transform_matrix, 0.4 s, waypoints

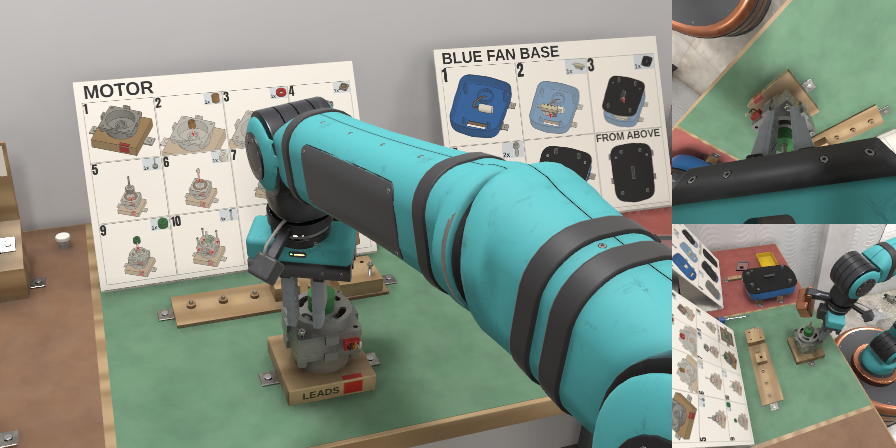R 489 -62 117, 9 -10 -99, 61 79 -2, 18. Camera -180 280 655, 76 -43 -49, -48 -88 2
matrix: -0.786 0.611 0.090 0.489 0.604 0.791 -0.096 -0.062 -0.130 -0.021 -0.991 0.117; gripper: 0.018

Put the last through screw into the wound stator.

matrix: -0.952 0.279 0.126 0.506 0.274 0.960 -0.051 -0.152 -0.135 -0.014 -0.991 0.138
